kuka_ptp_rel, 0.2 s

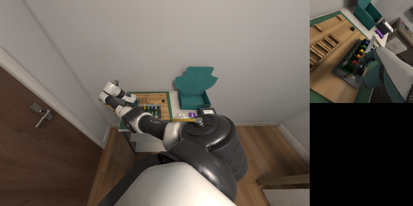R joints 48 0 36 -30 -107 126, 527 -327 124, 0 0 -100, -63 -78 0, 17, tips 14 31 124, 25 63 125, 7 62 125, -10 43 56, -22 42 51. Torso joints 456. Base. Head -47 49. Camera 45 -59 753, 44 -48 -76, -74 -68 0

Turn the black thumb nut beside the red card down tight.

PTP_REL {A1 -0.11, A2 -0.10, A3 0.01, A4 -0.03, A5 0.04, A6 0.12}
GRIP(1.6)
